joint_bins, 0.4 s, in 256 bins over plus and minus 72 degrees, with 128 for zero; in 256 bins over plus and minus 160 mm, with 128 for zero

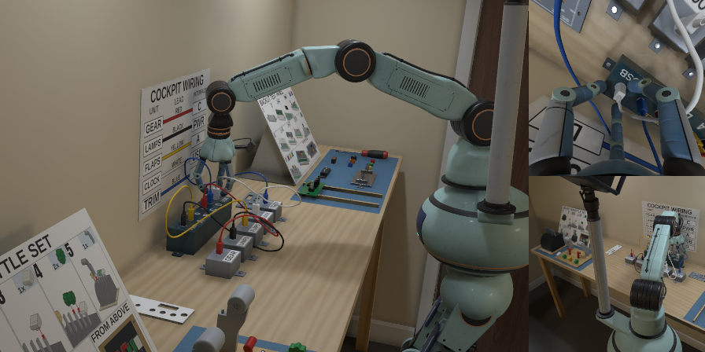R joints -21 59 52 -9 66 -70, 637 211 88, 3 -11 -99, -7 99 -11, 38, tips 0 -26 147, 23 13 147, -24 14 147. Torso joints 318. Base. Camera 82 1815 636, 24 -93 -29, -96 -28 7

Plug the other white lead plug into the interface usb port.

131 124 128 139 130 120 58 128 128 128 128 128 128 129 127 128 128 128 128 128
